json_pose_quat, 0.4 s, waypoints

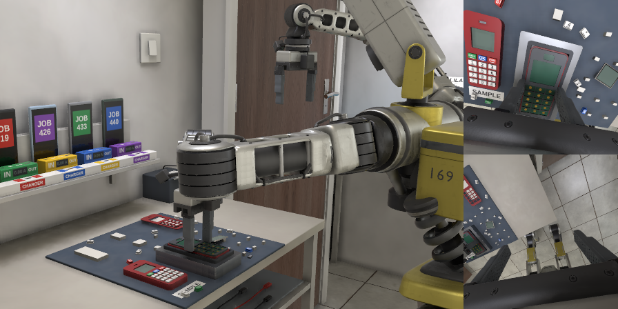R 401 -44 332, 0 0 -100, 0 -100 0, 110. L 328 341 56, 0 0 -100, 23 -97 0, 53. Base. Camera -486 1020 466, 71 -67 -20, -68 -73 2
{"right": {"position": [0.401, -0.044, 0.332], "rotation": [0.000, 1.000, 0.000, 0.000], "gripper": 0.110}, "left": {"position": [0.328, 0.341, 0.056], "rotation": [0.001, -0.993, -0.116, 0.000], "gripper": 0.053}, "base": [0.000, 0.000, 0.000]}

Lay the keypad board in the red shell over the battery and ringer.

{"left": {"position": [0.328, 0.341, 0.058], "gripper": 0.068}}
